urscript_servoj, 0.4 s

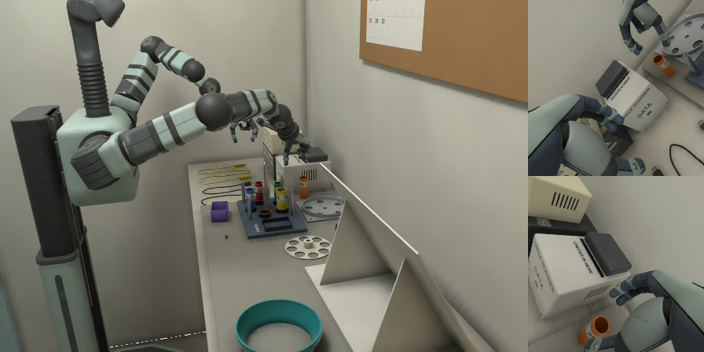R joints 113 7 67 68 40 -13 -41, 611 61 151, -9 21 -97, 88 47 2, 54, tips 12 6 105, 20 72 106, 5 73 105, -8 34 55. L joints 152 39 45 126 56 0 -11, 471 193 197, 1 0 -100, -100 0 -1, 44, tips 12 -11 104, 20 -67 105, 5 -68 105, -8 -34 56. Torso joints 711. Base. Camera 280 -1307 620, 16 92 -35, 98 -18 -5
servoj([1.9645, 0.1221, 1.1668, 1.1798, 0.6994, -0.2276, -0.7101]) # right
rq_move(84) # right
set_thumb([0.012, 0.006, 0.105]) # right
set_index([0.020, 0.072, 0.106]) # right
set_middle([0.005, 0.073, 0.105]) # right
set_ring([-0.008, 0.034, 0.055]) # right
servoj([2.6566, 0.6725, 0.7939, 2.1938, 0.9801, 0.0024, -0.1856]) # left
rq_move(114) # left
set_thumb([0.012, -0.011, 0.104]) # left
set_index([0.020, -0.067, 0.105]) # left
set_middle([0.005, -0.068, 0.105]) # left
set_ring([-0.008, -0.034, 0.056]) # left
set_torso([0.711])
set_base([0.000, 0.000, 0.0000])

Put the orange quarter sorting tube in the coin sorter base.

servoj([1.8656, 0.0399, 1.1203, 0.9917, 0.6659, -0.2374, -0.6837]) # right
set_index([0.020, 0.073, 0.105]) # right
set_middle([0.005, 0.073, 0.106]) # right
servoj([2.6575, 0.6727, 0.7943, 2.1953, 0.9804, 0.0024, -0.1845]) # left
rq_move(115) # left
